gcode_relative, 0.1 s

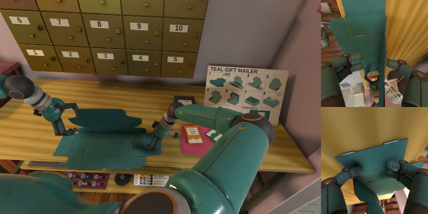R 497 -194 7, -4 44 -90, -99 10 9, 46, tips 0 -32 129, 12 31 130, -12 31 131. L 469 109 146, 22 -37 -90, 97 1 23, 46, tips 0 32 131, 12 -31 130, -12 -31 131. Base. Camera 28 -230 651, 75 0 -66, 3 -100 4

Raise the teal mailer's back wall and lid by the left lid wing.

T1 G91 G1 X0.0 Y0.0 Z0.0 A0.0 B0.0 C0.0 S51.4
T1 M100 (index) 0.0 0.9 -0.5
T2 G91 G1 X18.6 Y0.0 Z0.7 A-1.4 B-0.1 C2.3 S46.2
